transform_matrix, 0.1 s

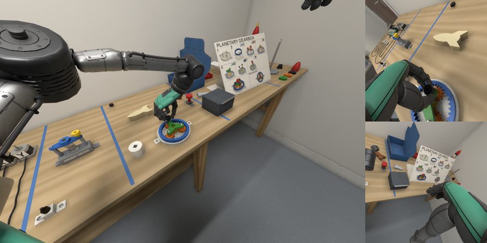R 520 -141 387, 0 1 -100, 99 16 0, 96, tips 15 -12 123, 21 106 124, 4 106 125, -13 107 122, -28 104 102. L 571 205 67, 1 0 -100, 36 -93 0, 18, tips 15 -29 124, 24 -62 125, 7 -62 125, -10 -43 56, -22 -42 50. Base. Camera 205 24 384, 72 23 -66, 25 -97 -7
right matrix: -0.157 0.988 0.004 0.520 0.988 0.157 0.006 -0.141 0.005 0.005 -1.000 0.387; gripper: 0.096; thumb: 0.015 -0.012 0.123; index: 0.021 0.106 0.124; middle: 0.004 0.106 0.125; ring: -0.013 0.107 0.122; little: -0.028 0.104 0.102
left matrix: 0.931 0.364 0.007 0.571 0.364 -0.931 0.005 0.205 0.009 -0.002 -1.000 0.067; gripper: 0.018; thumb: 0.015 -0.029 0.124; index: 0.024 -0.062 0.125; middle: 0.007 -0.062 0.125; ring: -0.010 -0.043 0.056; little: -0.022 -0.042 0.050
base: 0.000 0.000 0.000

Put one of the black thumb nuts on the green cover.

left matrix: 0.932 0.364 -0.001 0.572 0.364 -0.932 0.002 0.205 0.000 -0.003 -1.000 0.064; gripper: 0.003; thumb: 0.016 -0.041 0.121; index: 0.023 -0.055 0.123; middle: 0.006 -0.056 0.123
